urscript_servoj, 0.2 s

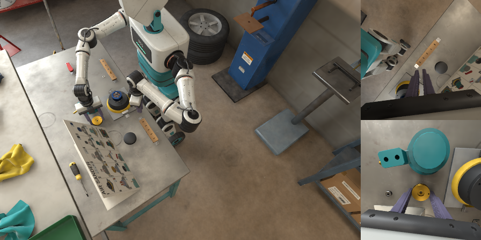R joints 87 -3 -104 58 -82 69 -25, 519 79 16, 1 14 -99, -100 9 0, 59. L joints 104 64 -89 138 -76 94 -147, 299 228 169, 1 0 -100, 67 74 1, 12. Torso joints 396. Base. Camera 526 801 1203, -32 -34 -88, -83 56 8
servoj([1.5166, -0.0584, -1.8142, 1.0090, -1.4229, 1.2107, -0.4386]) # right
rq_move(137) # right
servoj([1.8226, 1.1130, -1.5569, 2.4071, -1.3235, 1.6486, -2.5718]) # left
rq_move(232) # left
set_torso([0.396])
set_base([0.000, 0.000, 0.0000])

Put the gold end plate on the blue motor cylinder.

servoj([1.5450, -0.0496, -1.8001, 1.0299, -1.4121, 1.2333, -0.4287]) # right
rq_move(157) # right
servoj([1.8230, 1.1134, -1.5566, 2.4083, -1.3232, 1.6486, -2.5710]) # left
set_base([0.000, 0.000, -0.0002])
